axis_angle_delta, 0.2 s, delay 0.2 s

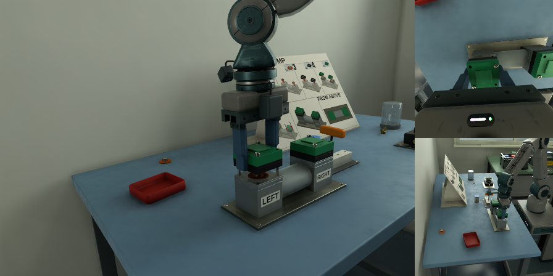R 405 235 100, 0 -1 -100, 2 -100 1, 59. Base. Camera 44 563 275, 82 -51 -26, -55 -83 -6

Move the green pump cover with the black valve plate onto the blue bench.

position: 0.0 0.0 1.9; rotation: 0.93 -0.31 0.16 0.1; gripper: 4.9
base: 0.0 0.0 0.0
